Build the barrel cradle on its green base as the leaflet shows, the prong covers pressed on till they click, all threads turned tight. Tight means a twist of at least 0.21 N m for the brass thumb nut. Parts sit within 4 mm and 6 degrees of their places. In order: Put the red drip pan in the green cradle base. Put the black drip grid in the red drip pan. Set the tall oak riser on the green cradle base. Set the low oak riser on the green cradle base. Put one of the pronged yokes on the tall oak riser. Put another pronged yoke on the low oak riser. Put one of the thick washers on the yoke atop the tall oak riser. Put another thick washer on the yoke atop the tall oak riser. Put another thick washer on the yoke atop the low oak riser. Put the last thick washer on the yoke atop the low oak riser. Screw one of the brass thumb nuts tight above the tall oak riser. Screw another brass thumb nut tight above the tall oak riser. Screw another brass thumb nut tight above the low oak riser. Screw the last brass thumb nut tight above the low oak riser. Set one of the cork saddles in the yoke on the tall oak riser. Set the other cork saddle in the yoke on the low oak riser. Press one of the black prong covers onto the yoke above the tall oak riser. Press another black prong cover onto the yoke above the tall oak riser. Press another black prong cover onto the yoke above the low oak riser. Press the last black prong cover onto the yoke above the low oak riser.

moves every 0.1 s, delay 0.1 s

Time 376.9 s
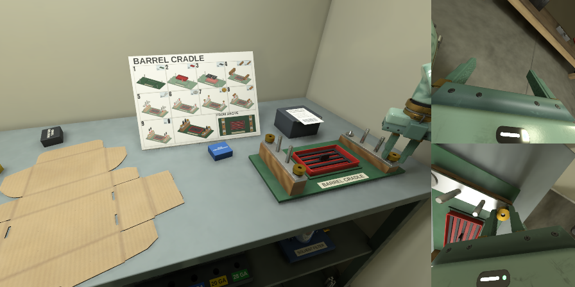C534 R621586356500600501567501426026e624541283 L430717144529551419418470451110e420617187 E486534

R500499499500556500500e500499500
R500499499500556500500
R500499499501556500500
R500499499501557500500
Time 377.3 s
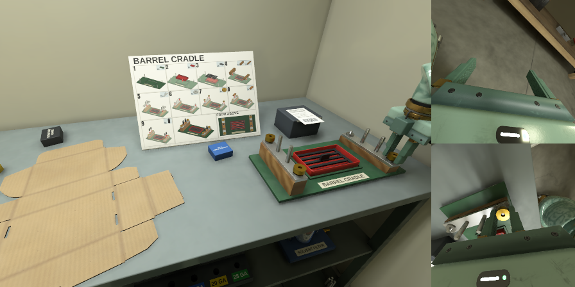C534 R621586356500600501492501400026e624541283 L430717144529551419418470451110e420617187 E486534

R500499499501556500500
R500499499501556500500
R500499499500557500500
R499499499500553500490
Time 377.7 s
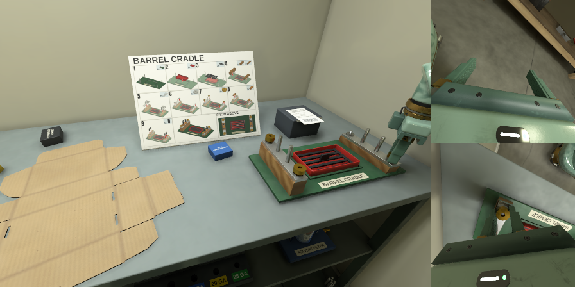C534 R621586356500600501422501437028e624542284 L430717144529551419418470451110e420617187 E486534

R499499499501535500490
hold
R499499499500502500500
R499499499500500500494
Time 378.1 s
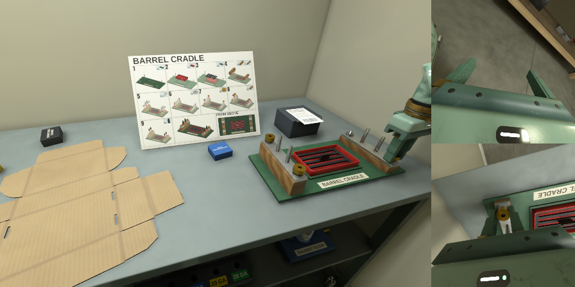C534 R621586356500600501404501473026e624543284 L430717144529551419418470451110e419617187 E486534

hold
hold
R499499499500505500490
R499499499500510500500
R499499499500513500500
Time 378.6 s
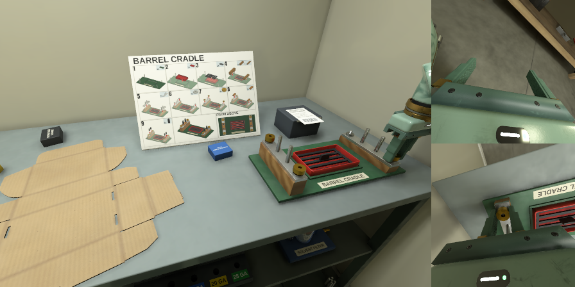C534 R621586356501600501402501480026e624543284 L430717144529551419418470451110e419617187 E486534

R499499499500513500500
R499499499500509500500
hold
hold
